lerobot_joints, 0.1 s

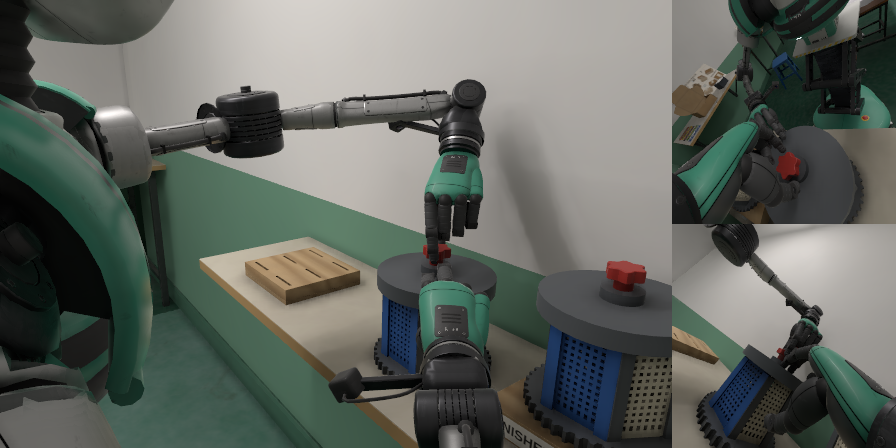R joints 40 48 -55 116 42 2 8, 502 25 119, 48 69 -55, 31 46 83, 70, tips 15 4 125, 24 89 125, 6 89 125, -10 40 66, -21 39 59. L joints 107 21 -92 50 131 -103 -100, 561 108 185, -1 1 -100, 69 72 0, 30, tips 15 -16 125, 15 -78 126, 6 -44 71, -10 -40 62, -21 -39 57. Torso joints 192. Base. Camera 153 -441 413, 39 88 -28, 91 -41 -1
{"right_j1.pos": 40.4, "right_j2.pos": 47.9, "right_j3.pos": -55.2, "right_j4.pos": 116.2, "right_j5.pos": 42.2, "right_j6.pos": 1.6, "right_j7.pos": 7.9, "right_grip.pos": 73, "right_thumb_x.pos": 15.1, "right_thumb_y.pos": 4.3, "right_thumb_z.pos": 124.6, "right_index_x.pos": 23.8, "right_index_y.pos": 89.3, "right_index_z.pos": 125.4, "right_middle_x.pos": 6.3, "right_middle_y.pos": 89.4, "right_middle_z.pos": 125.2, "right_ring_x.pos": -9.7, "right_ring_y.pos": 39.9, "right_ring_z.pos": 66.3, "right_little_x.pos": -21.1, "right_little_y.pos": 38.8, "right_little_z.pos": 59.4, "left_j1.pos": 107.4, "left_j2.pos": 21.4, "left_j3.pos": -92.5, "left_j4.pos": 49.8, "left_j5.pos": 130.9, "left_j6.pos": -103.1, "left_j7.pos": -99.5, "left_grip.pos": 31, "left_thumb_x.pos": 14.5, "left_thumb_y.pos": -16.0, "left_thumb_z.pos": 124.5, "left_index_x.pos": 14.7, "left_index_y.pos": -78.1, "left_index_z.pos": 125.7, "left_middle_x.pos": 6.2, "left_middle_y.pos": -43.7, "left_middle_z.pos": 70.9, "left_ring_x.pos": -10.4, "left_ring_y.pos": -40.3, "left_ring_z.pos": 62.2, "left_little_x.pos": -21.4, "left_little_y.pos": -39.3, "left_little_z.pos": 56.8, "t1.pos": 191.6, "forward.pos": 0.0, "left.pos": 0.0, "turn_left.pos": 0.0}

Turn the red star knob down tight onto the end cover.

{"right_j1.pos": 40.7, "right_j2.pos": 47.9, "right_j3.pos": -55.9, "right_j4.pos": 115.7, "right_j5.pos": 42.1, "right_j6.pos": 0.7, "right_j7.pos": 7.9, "right_grip.pos": 58, "right_thumb_x.pos": 15.1, "right_thumb_y.pos": 4.3, "right_thumb_z.pos": 124.6, "right_index_x.pos": 23.5, "right_index_y.pos": 75.0, "right_index_z.pos": 125.2, "right_middle_x.pos": 6.2, "right_middle_y.pos": 81.0, "right_middle_z.pos": 124.9, "right_ring_x.pos": -9.7, "right_ring_y.pos": 39.9, "right_ring_z.pos": 66.5, "right_little_x.pos": -20.8, "right_little_y.pos": 38.8, "right_little_z.pos": 59.4, "left_j1.pos": 107.4, "left_j2.pos": 33.2, "left_j3.pos": -91.6, "left_j4.pos": 66.4, "left_j5.pos": 130.1, "left_j6.pos": -85.4, "left_j7.pos": -75.4, "left_grip.pos": 32, "left_thumb_x.pos": 14.7, "left_thumb_y.pos": -16.7, "left_thumb_z.pos": 124.5, "left_index_x.pos": 14.8, "left_index_y.pos": -77.9, "left_index_z.pos": 125.8, "left_middle_x.pos": 5.8, "left_middle_y.pos": -43.8, "left_middle_z.pos": 73.2, "left_ring_x.pos": -10.4, "left_ring_y.pos": -40.4, "left_ring_z.pos": 64.0, "left_little_x.pos": -21.4, "left_little_y.pos": -39.4, "left_little_z.pos": 58.4, "t1.pos": 191.0, "forward.pos": 0.0, "left.pos": 0.0, "turn_left.pos": 0.0}
